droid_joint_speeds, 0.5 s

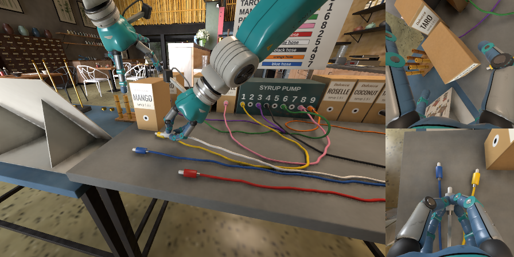R joints 106 33 -125 98 -123 2 9, 495 -6 70, 25 60 -76, 45 -77 -46, 8, tips 0 -4 122, 6 0 122, 0 17 123, -17 0 123. L joints 107 41 -103 84 -98 40 -38, 636 76 217, 59 -26 -76, -40 -92 0, 112, tips 0 63 123, 96 0 109, 0 -63 123, -96 0 109. Torso joints 443. Base. Head -9 28. Camera 167 -14 244, 88 -14 -46, -15 -99 0

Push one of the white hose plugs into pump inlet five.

[0.02, 0.09, 0.03, 0.04, 0.03, 0.06, 0.02, 1.00, 0.000, 0.010, -0.008, -0.011, 0.000, -0.011, 0.000, -0.012, -0.011, 0.012, 0.000, -0.010, 0.00, 0.00, 0.00, 0.00, 0.00, 0.00, 0.00, 0.11, 0.000, 0.000, 0.000, 0.000, 0.000, 0.000, 0.000, 0.000, 0.000, 0.000, 0.000, 0.000, 0.000, 0.000, 0.000, 0.000, 0.00, 0.00]
